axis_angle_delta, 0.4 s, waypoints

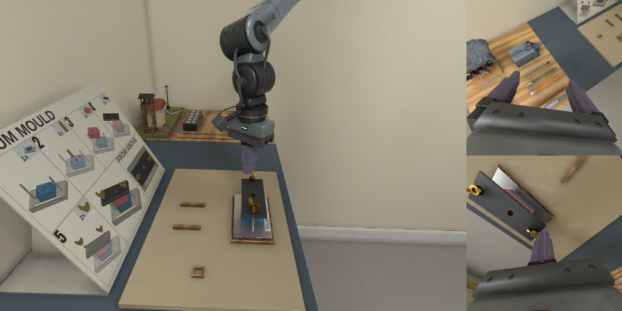R 369 -282 104, 0 0 -100, 79 -61 0, 0. L 358 389 249, 57 -35 -74, -64 -75 -14, 94. Base. Camera 396 308 432, 2 -89 -45, -100 -3 2

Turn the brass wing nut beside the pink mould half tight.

right position: -3.2 1.0 0.0; rotation: 0.25 -0.73 0.63 0.2
left position: 0.0 0.0 0.0
base: 0.0 0.0 0.0
